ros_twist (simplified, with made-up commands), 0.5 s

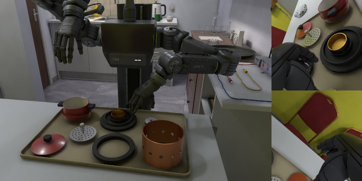R 563 -81 324, 0 0 -100, 100 0 0, 81, tips 13 -10 103, 18 89 104, 3 90 105, -11 90 102, -24 88 86. L 452 123 97, 0 -1 -100, -43 90 0, 67, tips 13 1 104, 18 -79 105, 4 -79 105, -10 -79 102, -23 -80 90. Base. Camera 1182 211 503, -90 -14 -41, -16 99 0

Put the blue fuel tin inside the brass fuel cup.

right_twist: {linear: {x: 0.000, y: 0.000, z: 0.000}, angular: {x: 0.00, y: 0.00, z: 0.00}}
right_gripper: {position: 0.081}
right_thumb: {thumb_x: 0.000, thumb_y: 0.000, thumb_z: 0.000}
right_index: {index_x: 0.000, index_y: 0.000, index_z: 0.000}
right_middle: {middle_x: 0.000, middle_y: 0.000, middle_z: 0.000}
right_ring: {ring_x: 0.000, ring_y: 0.000, ring_z: 0.000}
right_little: {little_x: 0.000, little_y: 0.000, little_z: 0.000}
left_twist: {linear: {x: 0.010, y: 0.044, z: -0.020}, angular: {x: 0.01, y: -0.01, z: -0.11}}
left_gripper: {position: 0.067}
left_thumb: {thumb_x: 0.000, thumb_y: 0.000, thumb_z: 0.000}
left_index: {index_x: 0.000, index_y: 0.000, index_z: 0.000}
left_middle: {middle_x: 0.000, middle_y: 0.000, middle_z: 0.000}
left_ring: {ring_x: 0.000, ring_y: 0.000, ring_z: 0.000}
left_little: {little_x: 0.000, little_y: 0.000, little_z: 0.000}
cmd_vel: {linear: {x: 0.000, y: 0.000}, angular: {z: 0.000}}
